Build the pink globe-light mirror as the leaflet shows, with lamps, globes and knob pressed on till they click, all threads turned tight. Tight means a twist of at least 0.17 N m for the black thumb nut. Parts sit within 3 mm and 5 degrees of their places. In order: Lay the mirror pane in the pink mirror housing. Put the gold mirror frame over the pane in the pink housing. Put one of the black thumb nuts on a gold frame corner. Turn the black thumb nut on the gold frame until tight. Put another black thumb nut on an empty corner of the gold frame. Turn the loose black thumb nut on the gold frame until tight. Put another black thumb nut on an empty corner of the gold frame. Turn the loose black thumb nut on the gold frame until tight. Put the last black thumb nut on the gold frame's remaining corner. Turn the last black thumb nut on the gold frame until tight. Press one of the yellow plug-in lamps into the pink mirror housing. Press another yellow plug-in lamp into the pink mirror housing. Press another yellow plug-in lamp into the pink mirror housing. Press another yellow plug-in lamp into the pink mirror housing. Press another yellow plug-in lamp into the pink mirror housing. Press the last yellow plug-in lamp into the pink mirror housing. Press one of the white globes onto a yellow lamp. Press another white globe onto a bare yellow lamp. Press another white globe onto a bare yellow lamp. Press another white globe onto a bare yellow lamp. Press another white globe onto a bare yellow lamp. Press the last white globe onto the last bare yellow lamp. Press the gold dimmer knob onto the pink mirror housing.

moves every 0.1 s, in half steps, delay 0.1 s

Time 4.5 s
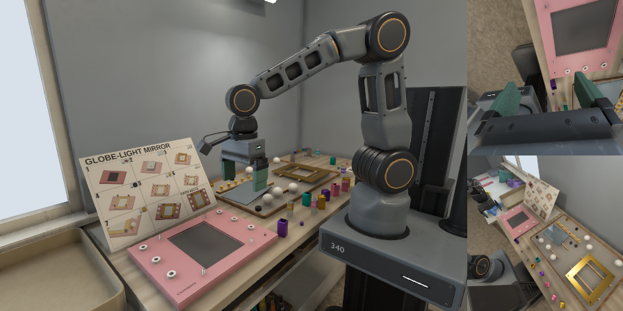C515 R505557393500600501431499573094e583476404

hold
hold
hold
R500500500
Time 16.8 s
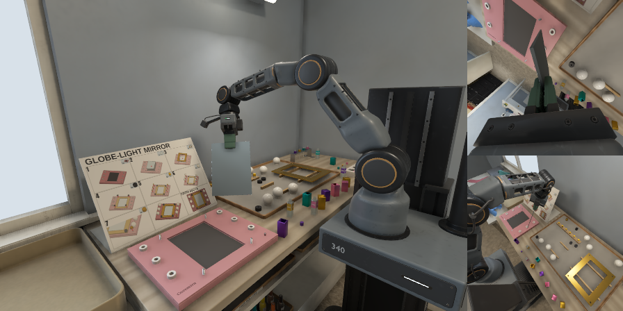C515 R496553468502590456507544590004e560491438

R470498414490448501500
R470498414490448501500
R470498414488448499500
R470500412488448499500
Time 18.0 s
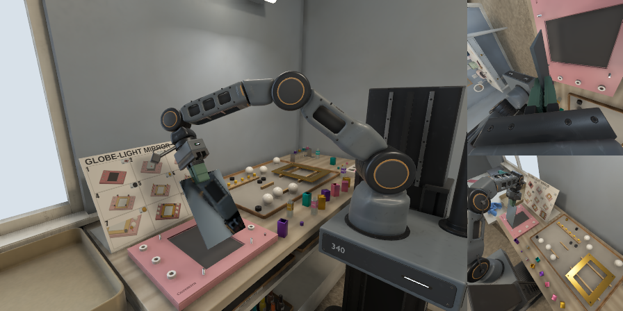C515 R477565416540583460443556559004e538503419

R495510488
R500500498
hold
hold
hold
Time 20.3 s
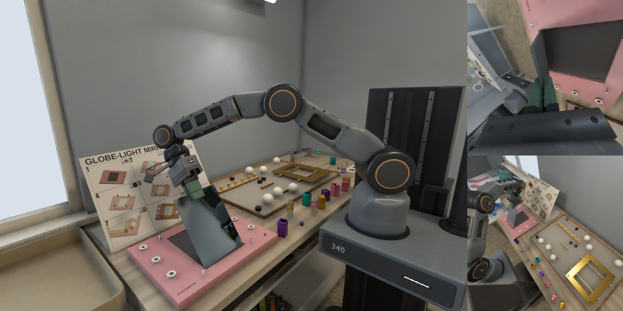C515 R474575413542582461443557559004e532510417

R512502501498502502500
R512504499498502500500
hold
hold
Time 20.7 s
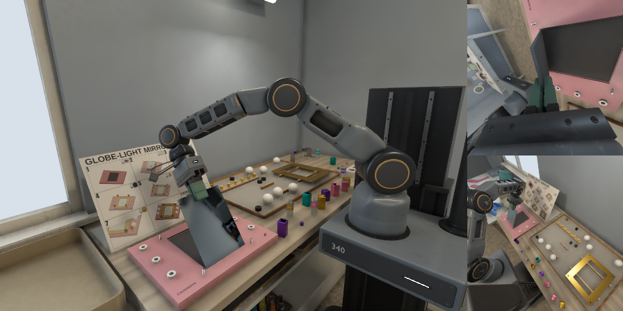C515 R476575413540582459444557559004e534507418

hold
R504504498500500502540
R504504498500500502540
R502504498500500502540
R502506498500500500540
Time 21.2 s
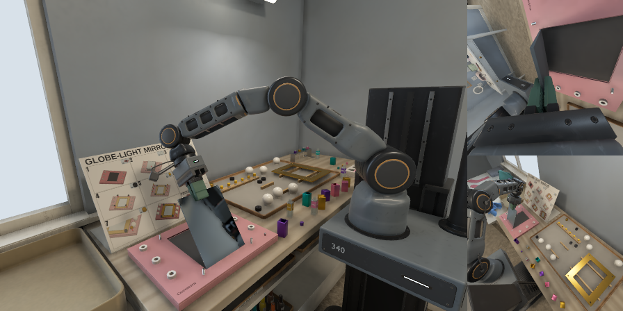C515 R476575413540582459443557560004e535506418

R502504498500500500540
R502500498500500500539
hold
hold
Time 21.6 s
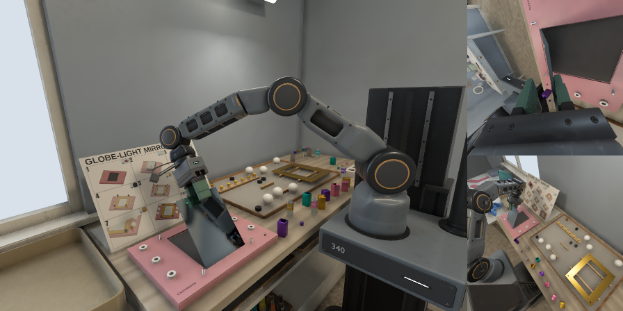C515 R477576412540582459443557560041e535506418

hold
hold
R494504505500500502500
R487514513502500504500
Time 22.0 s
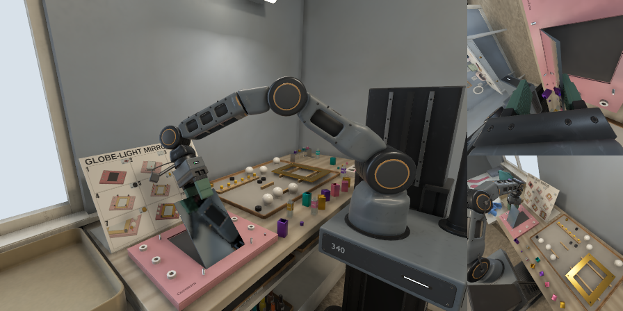C515 R476576413539582459443557560053e535507418

R483524518504500504500
R481528518506500503500
R483530518506500505500
R484530519505500506500
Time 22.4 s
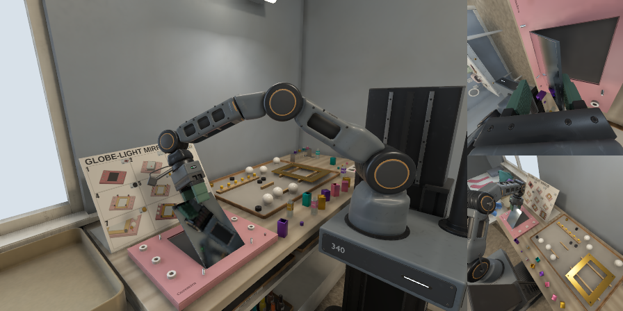C515 R472582416537585462441553562053e532511419

R484530519505500506500
R481530518505500506500
R483530516506500505500
R487534513509500507500
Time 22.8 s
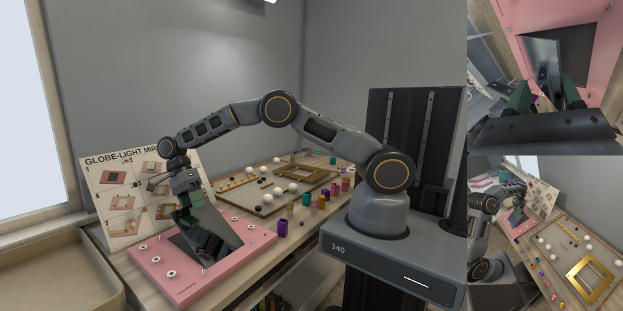C515 R469587420534587465440549563053e530514420

R489536511509500509500
R491538509511500511500
R493538509511500511500
R493538507511500511500
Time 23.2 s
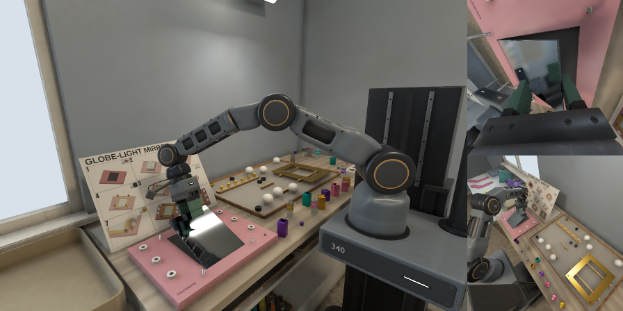C515 R467596423527592472436539566053e529516420

R493538507511500511500
R493538507511500511500
R493534509511500511500
R493526509509500509500
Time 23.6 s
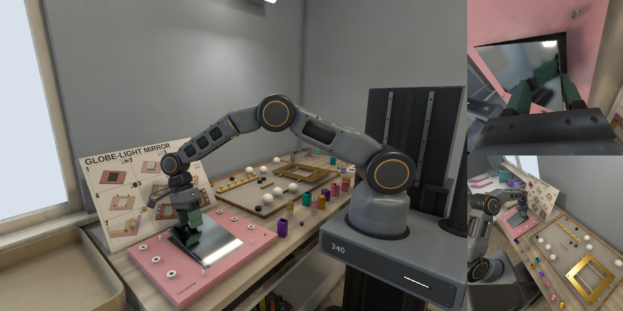C515 R465603424521595478434530569053e529517420

R493516507506500505500
R494508505
R496502504
R496500504
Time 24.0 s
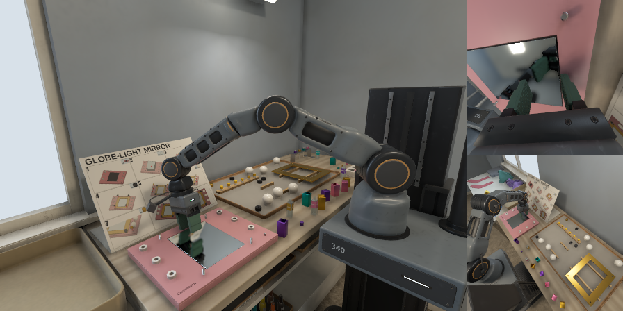C515 R464606425518597482433525570052e528517420

hold
hold
hold
hold
R500474500500500500506
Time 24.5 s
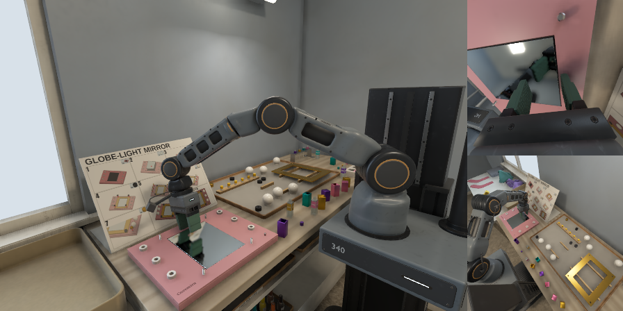C515 R464606426518597482433525570052e528518420

R500444502
R505416508500504500500
R516406517502508500500
R536416539502516500500
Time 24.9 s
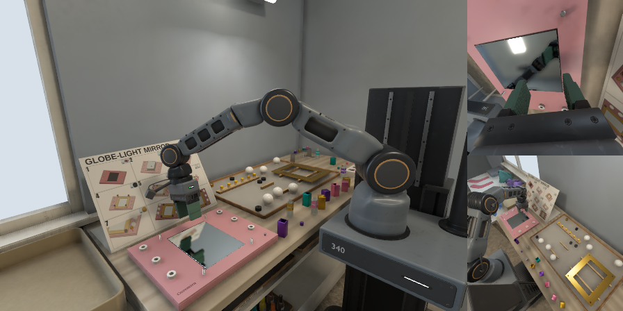C515 R464594427518597482434525571058e531513420

R556440561504524500500
R567470578506530499500
R572490584506534499500
R574500586506534499500
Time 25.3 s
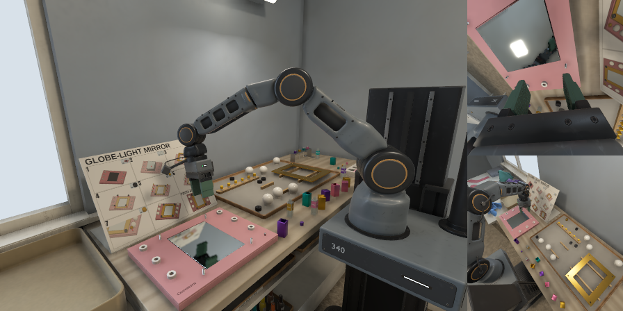C515 R476583440514597482448522582058e541501423

R576502586506534499500
R576500586508534499500
R574500586508534499500
R574500586508534497500
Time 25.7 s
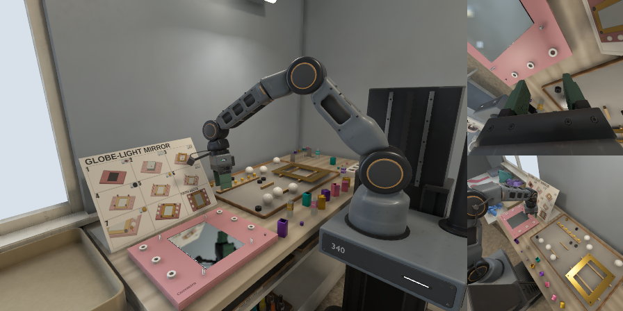C515 R494583460509598484473518595058e553493431

R574500586506534497500
R574500586506534499500
R576500586508534499500
R576500586508534499500
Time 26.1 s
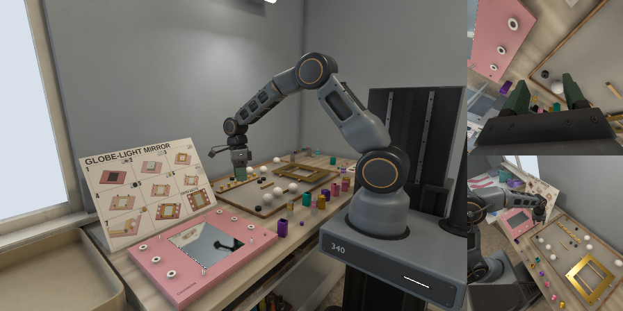C515 R510583477506599487497514599058e561490437

R576500586506534499500
R574500588506534499500
R574500588508534499500
R574500586508534499500
